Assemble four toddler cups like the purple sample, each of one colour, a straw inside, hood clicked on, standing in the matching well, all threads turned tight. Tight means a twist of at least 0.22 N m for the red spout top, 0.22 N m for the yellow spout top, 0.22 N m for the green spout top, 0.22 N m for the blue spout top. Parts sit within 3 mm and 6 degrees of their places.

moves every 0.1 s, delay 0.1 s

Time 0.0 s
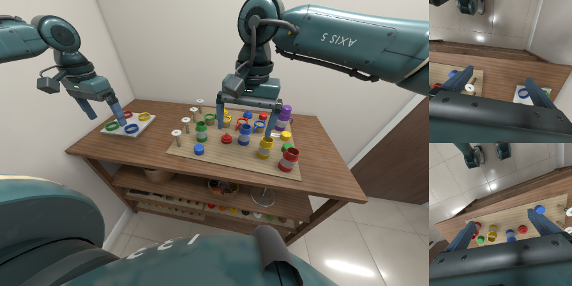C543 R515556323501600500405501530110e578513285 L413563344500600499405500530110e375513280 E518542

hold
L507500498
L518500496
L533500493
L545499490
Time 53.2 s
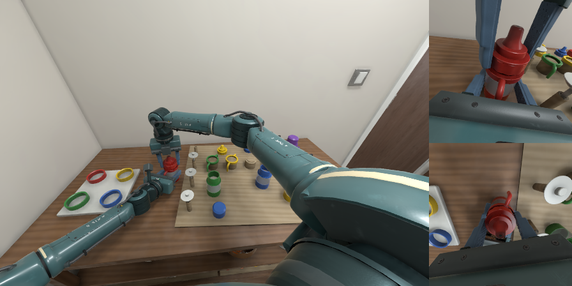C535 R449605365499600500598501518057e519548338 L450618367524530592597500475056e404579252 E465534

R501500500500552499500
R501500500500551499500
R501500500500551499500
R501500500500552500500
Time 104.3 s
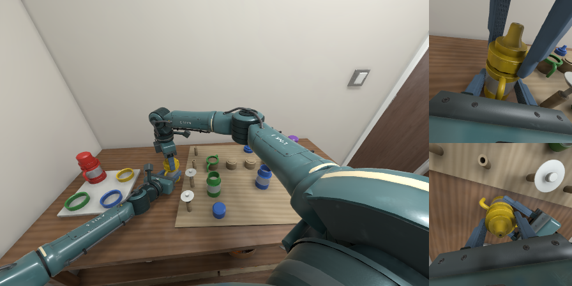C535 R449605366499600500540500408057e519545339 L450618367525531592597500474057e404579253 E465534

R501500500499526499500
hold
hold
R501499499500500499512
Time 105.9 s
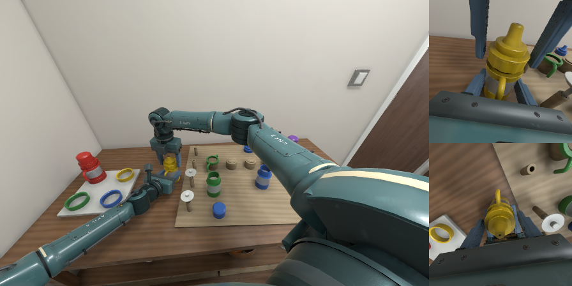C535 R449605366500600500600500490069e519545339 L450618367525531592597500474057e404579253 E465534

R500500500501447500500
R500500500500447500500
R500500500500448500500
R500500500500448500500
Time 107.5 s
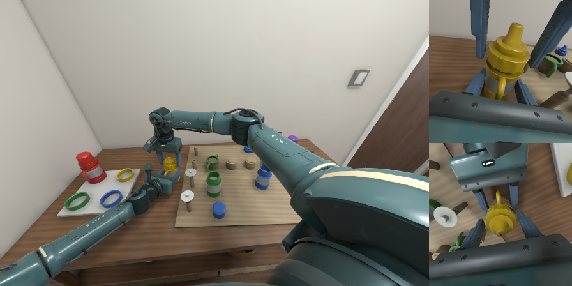C535 R449605366499600499401500510069e519545339 L450618367525531592597500474057e404579253 E465534

R500500499500489500500
R500500500
hold
R500500500500500500460
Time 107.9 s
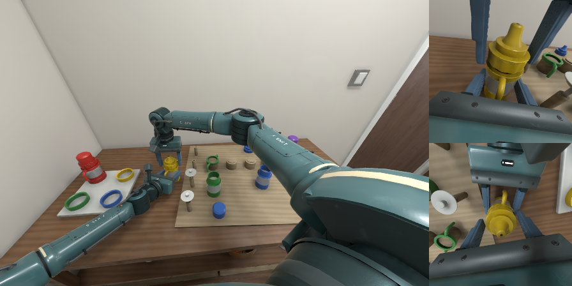C535 R449605365500600499400500492069e519545339 L450618367525531592597500474057e404579253 E465534

R500500500500500500460
R500500500500500500460
R501500500500500500460
R500500500500504500490
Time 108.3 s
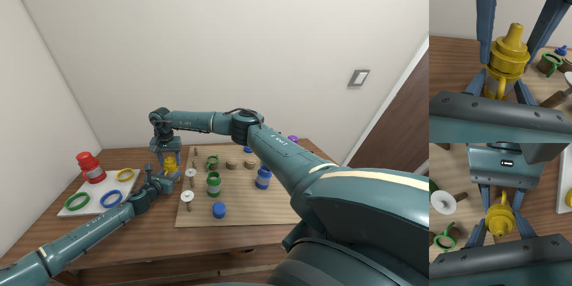C535 R449605365500600499400499491057e519545339 L450618367525531592597500474057e405579253 E465534

R500500500500523500490
R500500500500543500490e499496501
R501500500500552499500
R501500500499554499500
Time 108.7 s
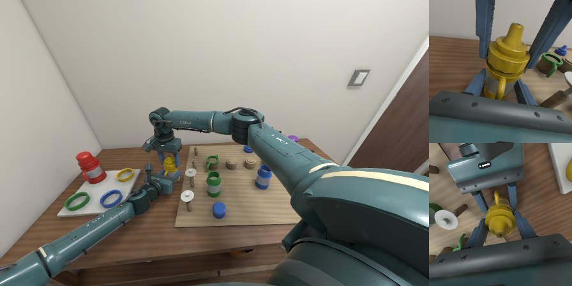C535 R449605365499600499406499534057e519545339 L450618367525531592597500474057e404579253 E465534

R501500500499554499500
R501500500499554499500
R501500500499554499500
R501500500499554499500
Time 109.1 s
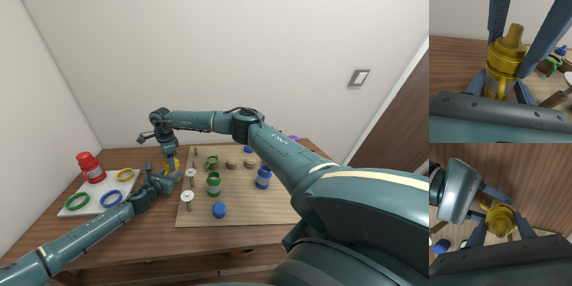C535 R449605365499600500460500592057e519545339 L451618367525531592596500474057e404578253 E465534

R501500500499554499500
R501500500499554499500
R501500499499554499500
R500500499499554499500
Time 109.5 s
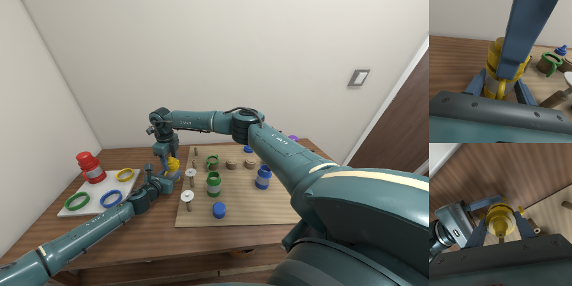C535 R449605366499600500538500592057e519545339 L451618367525531592596500474057e404578253 E465534

R500500499498554499500
R500500499498554500500
R501500499499554500500
R500500499499553500500
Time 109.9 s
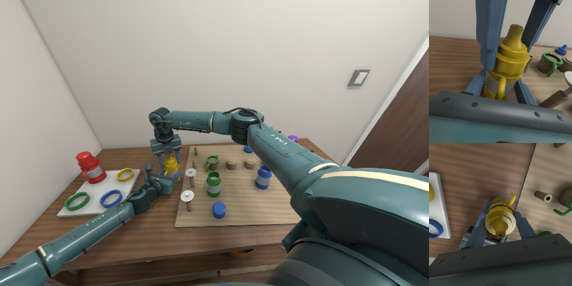C535 R449605366500600499593501536057e519545339 L450618367525531592596501474057e404578253 E465534

R500500499499554499500
R500500500499554499500
R500500500499554500500
R501500500499554500500e500497501
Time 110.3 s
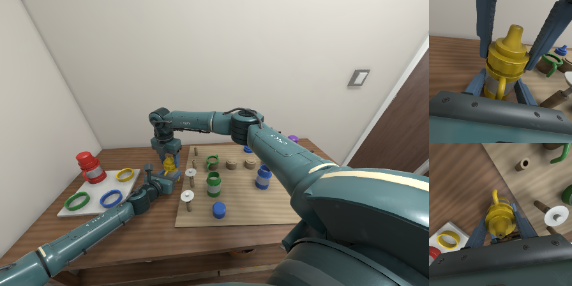C535 R449606366500600499590500457057e519545339 L450618367525531592597500474057e404579253 E465534

R501500499499554499500
R500500499499551499500
R500500500499536500500
R500500500499520500500
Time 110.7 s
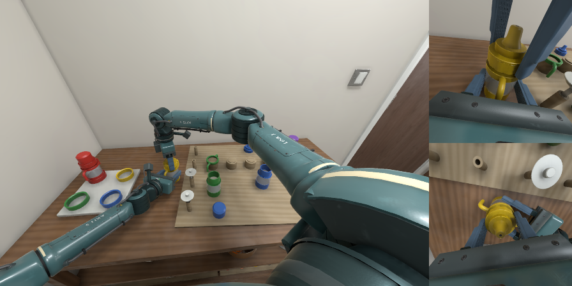C535 R449605366499600499536500407057e519544339 L450618367525531592597500474057e404578253 E465534

R501500500499509500500
hold
R500500500
hold
R500500500500502500516
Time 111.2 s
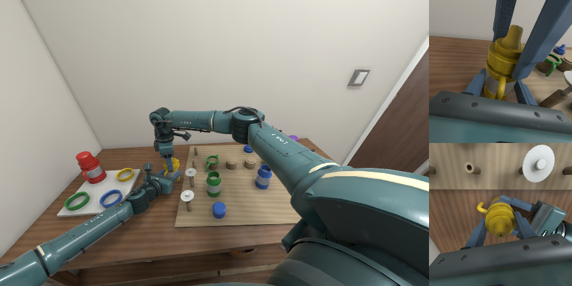C535 R449605366499600499527499404057e519544339 L450618367526531591596500472057e404578253 E465534

hold
R500499500
hold
R500498500
